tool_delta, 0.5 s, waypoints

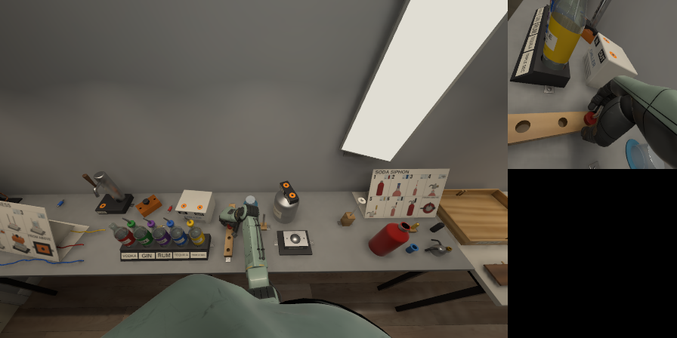R -131 934 462, 0 100 0, -82 0 57, 40, tips 19 26 148, 27 86 150, 5 85 149, -16 86 146. Base. Head 51 46. Camera 982, 0 72 69, 100 0 0

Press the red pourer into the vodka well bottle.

R500500500500500500492t500504501i500494500m501495501r500495500 B500500500 E501500
